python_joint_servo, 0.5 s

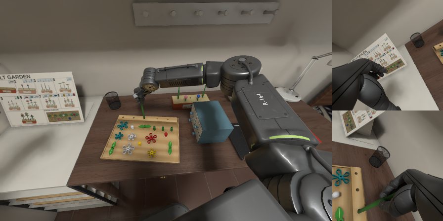R joints 98 30 -108 89 69 -48 49, 618 -72 168, 1 0 -100, 93 36 1, 2, tips 13 30 104, 20 45 106, 6 44 105, -8 34 49, -17 33 45. L joints 156 77 -132 119 88 -74 40, 459 337 353, 0 0 -100, -100 0 0, 81, tips 13 10 103, 18 -89 104, 3 -90 105, -11 -90 102, -24 -88 86. Torso joints 671. Base. Head -21 46. Camera 129 -27 593, 65 -25 -72, -35 -93 0
right.servo_j([1.703, 0.528, -1.877, 1.548, 1.198, -0.844, 0.863])
right.gripper.move(0.002)
right.move_thumb(0.013, 0.030, 0.104)
right.move_index(0.020, 0.045, 0.106)
right.move_middle(0.006, 0.044, 0.105)
right.move_ring(-0.008, 0.034, 0.049)
right.move_little(-0.017, 0.033, 0.045)
left.servo_j([2.715, 1.352, -2.312, 2.080, 1.539, -1.299, 0.694])
left.gripper.move(0.081)
left.move_thumb(0.013, 0.010, 0.103)
left.move_index(0.018, -0.089, 0.104)
left.move_middle(0.003, -0.090, 0.105)
left.move_ring(-0.011, -0.090, 0.102)
left.move_little(-0.024, -0.088, 0.086)
torso.move(0.671)
base.move(0.000, 0.000, 0.000)
head.move(-0.363, 0.800)

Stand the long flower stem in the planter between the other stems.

right.servo_j([1.788, 0.709, -1.853, 1.535, 1.395, -0.873, 0.599])
right.gripper.move(0.000)
right.move_thumb(0.013, 0.039, 0.101)
right.move_index(0.019, 0.040, 0.104)
right.move_middle(0.005, 0.041, 0.104)
left.servo_j([2.713, 1.352, -2.313, 2.081, 1.537, -1.298, 0.695])
torso.move(0.672)
